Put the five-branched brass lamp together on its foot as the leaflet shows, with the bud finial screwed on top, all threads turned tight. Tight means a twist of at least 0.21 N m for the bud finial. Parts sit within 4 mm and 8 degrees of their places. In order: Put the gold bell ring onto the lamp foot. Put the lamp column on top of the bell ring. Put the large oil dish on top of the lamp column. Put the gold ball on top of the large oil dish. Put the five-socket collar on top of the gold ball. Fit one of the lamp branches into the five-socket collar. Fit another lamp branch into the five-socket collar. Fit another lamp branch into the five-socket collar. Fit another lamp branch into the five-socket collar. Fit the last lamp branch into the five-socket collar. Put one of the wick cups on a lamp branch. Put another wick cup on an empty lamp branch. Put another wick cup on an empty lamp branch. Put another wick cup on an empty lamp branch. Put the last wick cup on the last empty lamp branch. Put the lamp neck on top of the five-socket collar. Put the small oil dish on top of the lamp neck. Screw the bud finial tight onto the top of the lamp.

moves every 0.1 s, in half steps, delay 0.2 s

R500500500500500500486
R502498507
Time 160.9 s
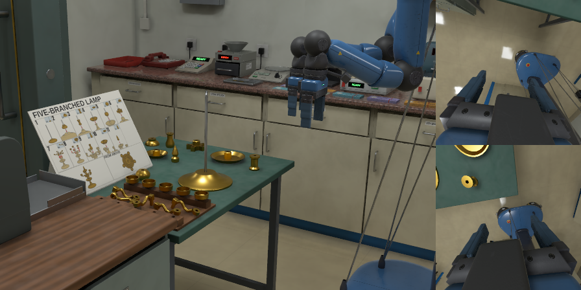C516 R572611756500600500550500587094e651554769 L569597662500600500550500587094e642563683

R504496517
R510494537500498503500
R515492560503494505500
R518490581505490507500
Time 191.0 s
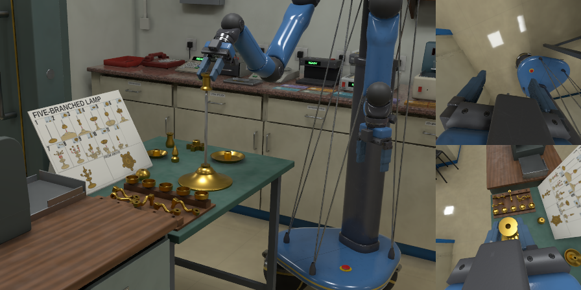C516 R490573707463567436413499550037e551579797 L623637685500600500451500587094e642603758

R500508500
R502506501
R502506501
R502504501
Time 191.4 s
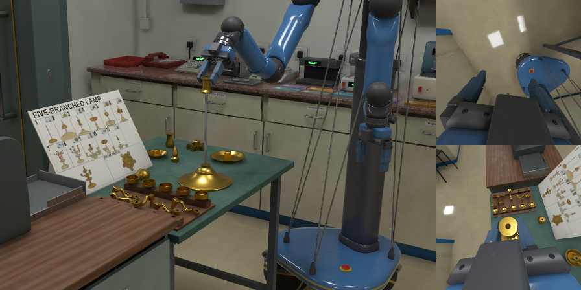C516 R490575706463567436413499550037e551580798 L623637685500600500451500587094e642603758

hold
hold
hold
R500508500
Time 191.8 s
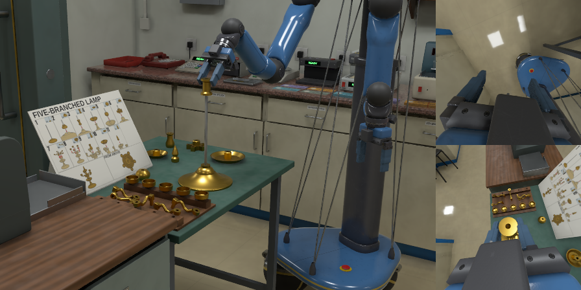C516 R490576707463567436413499550037e551580798 L623637685500600500451500587094e642603758

R500522500
R502542501
R502560501
R502576501
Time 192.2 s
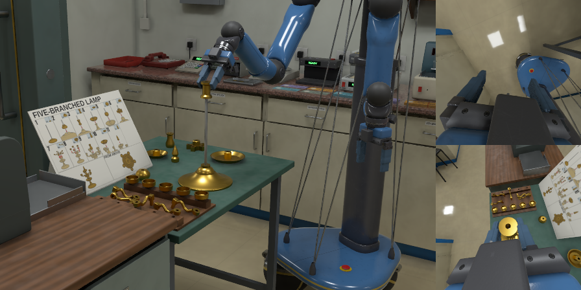C516 R490581706463567436413499550037e553582800 L623637685500600500451500587094e642603758

R502584501
R500588503
R500588503
R502590501
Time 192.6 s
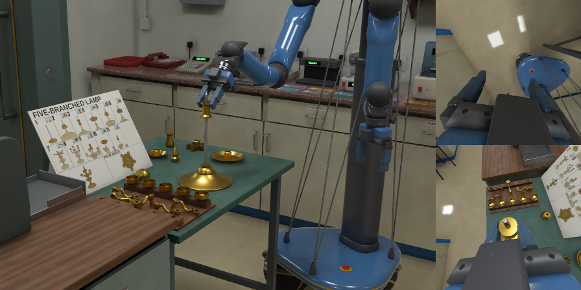C516 R490600706463567436413499550037e556587805 L623637685500600500451500587094e642603758

R502590501
R502588501
R502584501
R502572501
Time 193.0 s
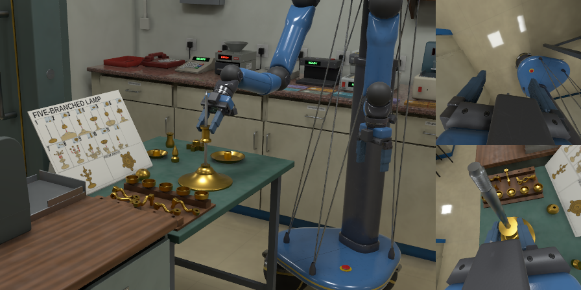C516 R490620706463567436413499550037e559589808 L623637685500600500451500587094e642603758

R502556501
R502536501
R502522501
R500512500
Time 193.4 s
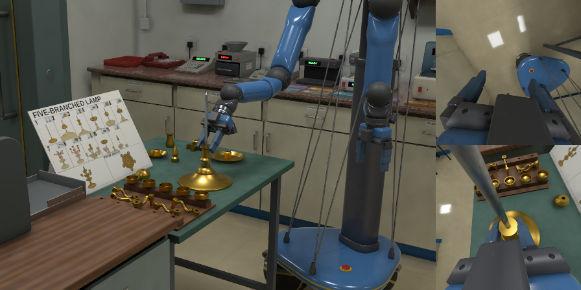C516 R490633707463567436413499550037e559590809 L623637685500600500451500587094e642603758

R500506500500500500525
hold
hold
hold
hold
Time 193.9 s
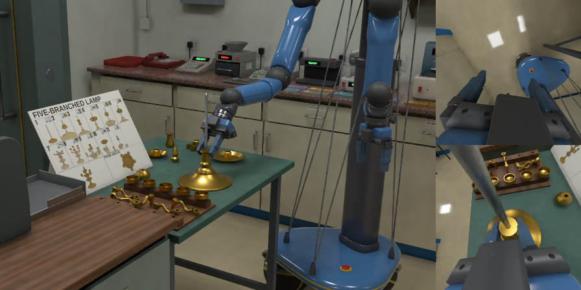C516 R490635706463567436413499550037e559589808 L623637685500600500451500587094e642603758

hold
hold
hold
R503494505
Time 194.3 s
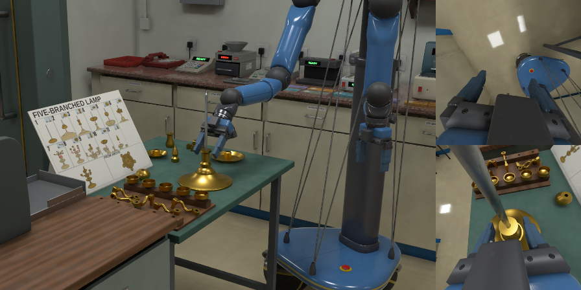C516 R490636707463567436413499550062e559589808 L623637685500600500451500587094e642603758

R507488511
R512478523
R517470533
R520470535500502500500
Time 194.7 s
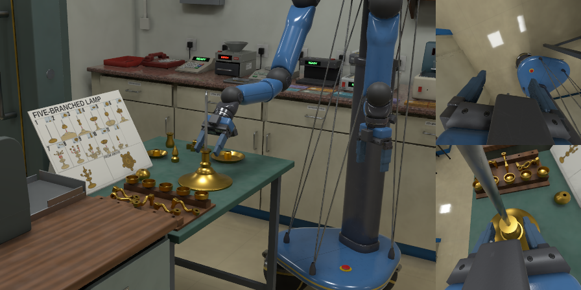C516 R491633709463567436413499550062e561591811 L623637685500600500451500587094e642603758

R522476539500504500490
R526490553500506500500
R530502570498508499500
R536512588498510499500
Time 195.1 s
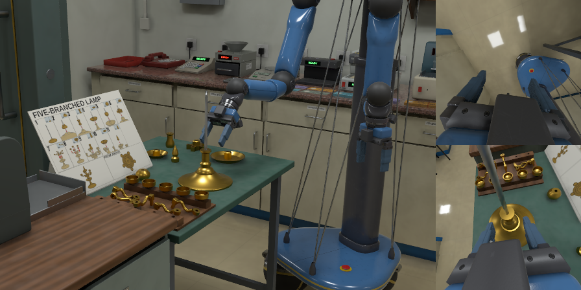C516 R496628719461567437415499552062e567597819 L623637685500600500451500587094e642603758

R541518597500510500500
R541522600500510500500
R541524600500510500500
R539528599500510500500
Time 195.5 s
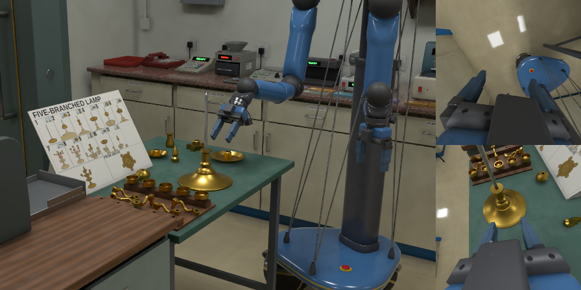C516 R505631739457567440419500558052e579602837 L623637685500600500451500587094e642603758

R539530599500512500500
R537530599500512500500
R535530595500510500500
R529530583500510500500
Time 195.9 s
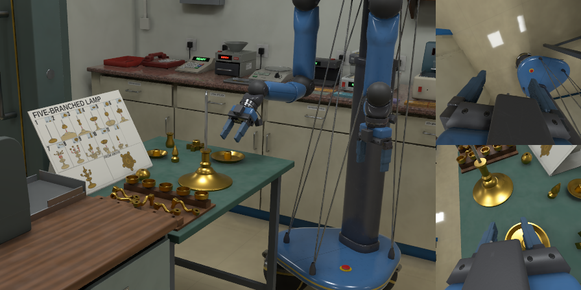C516 R513638762452567443424500565052e594603854 L623637685500600500451500587094e642603758

R522528566500510500500
R513522543500508500500
R505516522
R501512508500502500500
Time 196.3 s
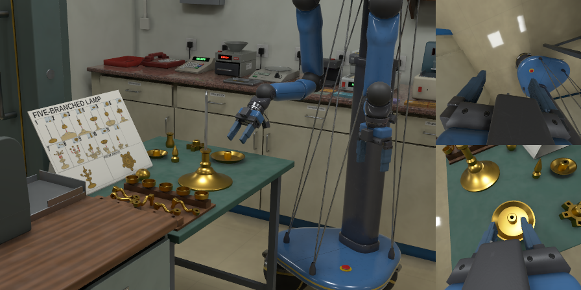C516 R518643776448567447428501570052e605600864 L623637685500600500451500587094e642603758

R499508502
hold
hold
hold
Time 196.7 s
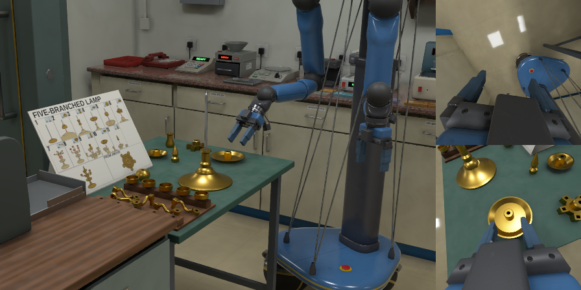C516 R518645777448567447429501570052e605600865 L623637685500600500451500587094e642603758

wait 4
R498500499
hold
hold
hold
R495504496
R491512492
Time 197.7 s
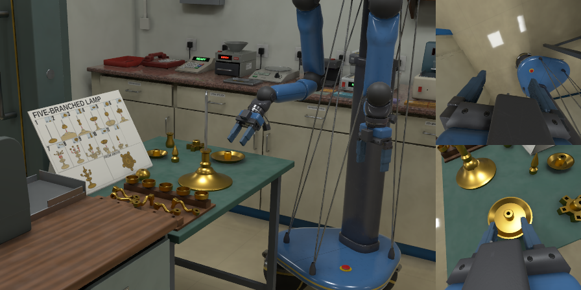C516 R518645777448567447429501570052e605600864 L623637685500600500451500587094e642603758

R482522484502500501500
R474532475
R472536471
R474534472
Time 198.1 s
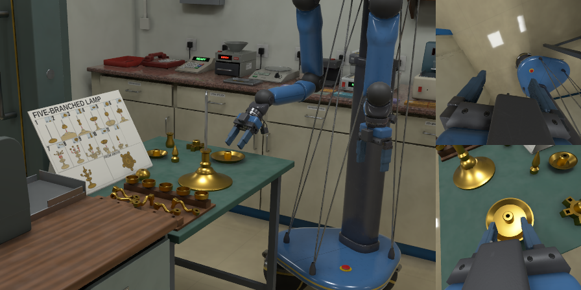C516 R514650774448567447429500570052e601601860 L623637685500600500451500587094e642603758

R480524480
R488514490
R495506496
hold
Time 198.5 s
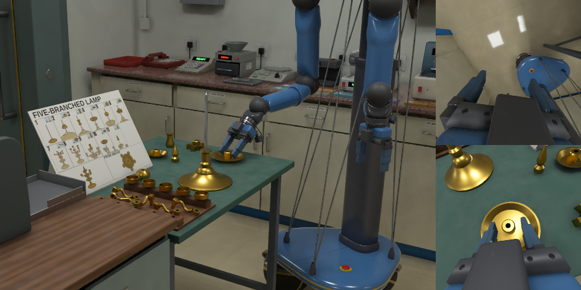C516 R509656769448567447429500570052e596603855 L623637685500600500451500587094e642603758

hold
R500500500500500500460
R500500500500500500460
R500500500500500500460
R500498500500502500460
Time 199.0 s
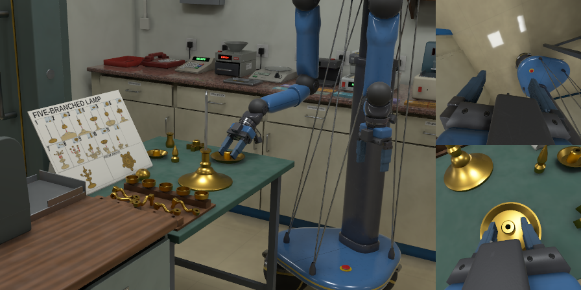C516 R509656769448567447429500570050e596603855 L623637685500600500451500587094e642603758

R500498500500502500465
hold
hold
R503492500
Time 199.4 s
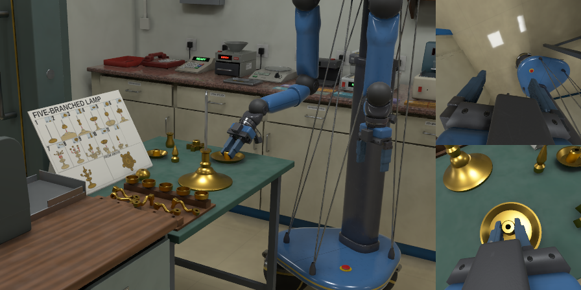C516 R509656769447567448430500571027e596603855 L623637685500600500451500587094e642603758

R504482501
R503464500499498502500
R500446497
R500420494
R498404490499498502500
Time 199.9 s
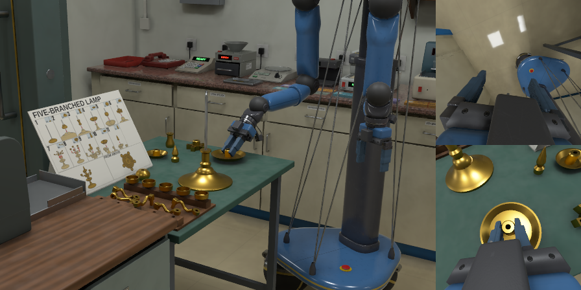C516 R510651769448567448429500571027e597602856 L623637685500600500451500587094e642603758

R494398482499496502500
R491396477
R491394471498496499500
R490396468
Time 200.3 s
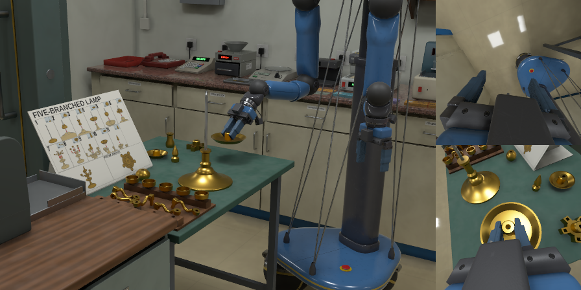C516 R509631766448567447428500569027e594603854 L623637685500600500451500587094e642603758

R487398463499496502500
R485400459499494502500
R486402454499494502500
R485404450499494502500
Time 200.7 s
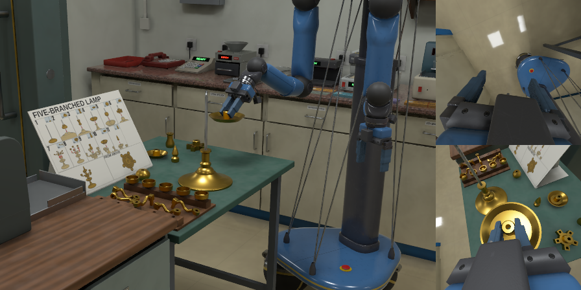C516 R507610759450567445426500567027e584603843 L623637685500600500451500587094e642603758

R483408446499494502500
R483410443499494502500
R481416439499494502500
R478420434499494502500
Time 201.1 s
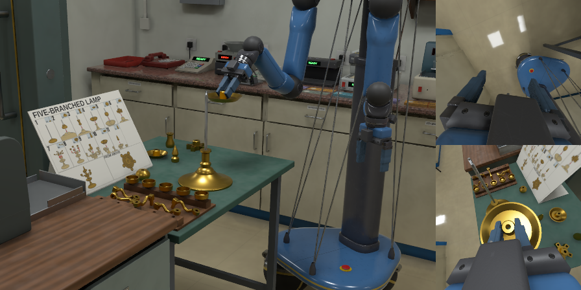C516 R503590748453567443423500564027e570599827 L623637685500600500451500587094e642603758

R476428427499492502500
R476436420499490502500
R476452414500490500500
R473468411500490500500
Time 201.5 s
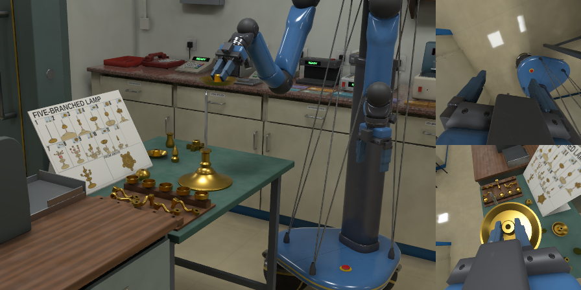C516 R498574732456567440419500559027e558590810 L623637685500600500451500587094e642603758

R473490417497490500500
R478508427497490500500
R486520449499492502500
R492520469
